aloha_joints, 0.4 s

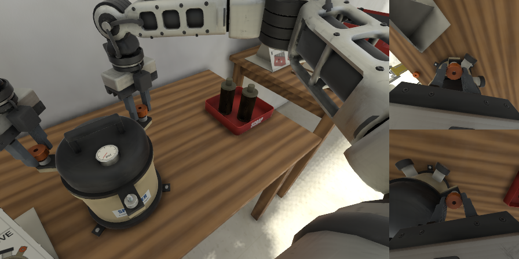R joints 100 23 -101 79 -80 85 -152, 511 -101 200, 0 0 -100, 44 -90 0, 35. L joints 103 30 -104 90 101 -83 114, 481 126 198, 0 1 -100, 83 -56 -1, 34. Torso joints 372. Base. Camera 111 -39 507, 62 -34 -70, -48 -88 0
[1.795, 0.525, -1.819, 1.564, 1.766, -1.449, 1.982, 0.31, 1.742, 0.409, -1.759, 1.377, -1.390, 1.487, -2.656, 0.32, 0.372, 0.000, 0.000, 0.000]

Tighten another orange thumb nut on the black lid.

[1.771, 0.535, -1.785, 1.568, 1.746, -1.465, 1.367, 0.00, 1.757, 0.407, -1.782, 1.379, -1.372, 1.471, -2.003, 0.00, 0.372, 0.000, 0.000, 0.000]
